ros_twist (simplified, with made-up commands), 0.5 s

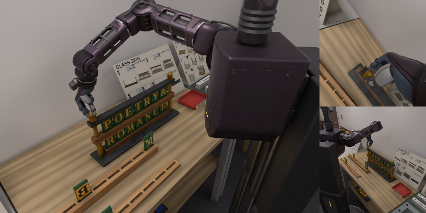R 523 -145 243, -37 17 -91, 84 -36 -41, 19, tips 13 23 105, 20 54 106, 4 56 105, -8 35 47, -18 35 42. Base. Camera 187 470 729, 10 -81 -58, -99 -12 -1

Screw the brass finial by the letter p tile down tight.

twist: {linear: {x: -0.003, y: -0.001, z: 0.000}, angular: {x: 0.00, y: 0.00, z: -2.11}}
gripper: {position: 0.005}
thumb: {thumb_x: 0.000, thumb_y: 0.000, thumb_z: 0.000}
index: {index_x: -0.001, index_y: -0.002, index_z: 0.000}
middle: {middle_x: 0.000, middle_y: 0.000, middle_z: 0.000}
ring: {ring_x: 0.000, ring_y: 0.000, ring_z: 0.000}
little: {little_x: 0.000, little_y: 0.000, little_z: 0.000}
cmd_vel: {linear: {x: 0.000, y: 0.000}, angular: {z: 0.000}}
